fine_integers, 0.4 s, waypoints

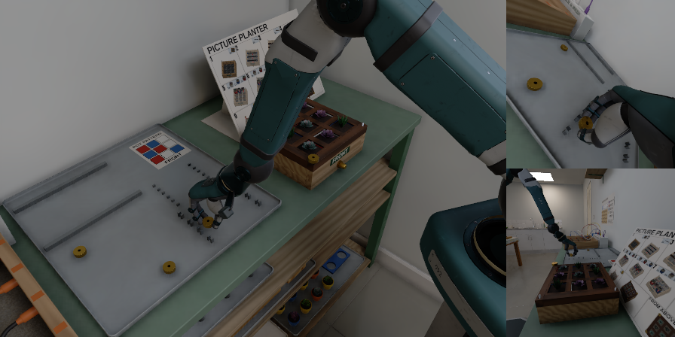R 436 -391 48, 0 0 -100, 67 -74 0, 20, tips 15 29 124, 24 64 126, 7 63 125. Base. Camera 502 236 730, -20 -74 -65, -96 27 -1
43615,-39085,4823,-29286,-11280,-12,1982,1517,2888,12414,2436,6402,12570,664,6338,12495,0,0,0

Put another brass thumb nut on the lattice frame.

35275,-52257,9137,-30511,-7541,38,473,1711,3881,12230,2336,5859,12435,577,5960,12388,0,0,-1
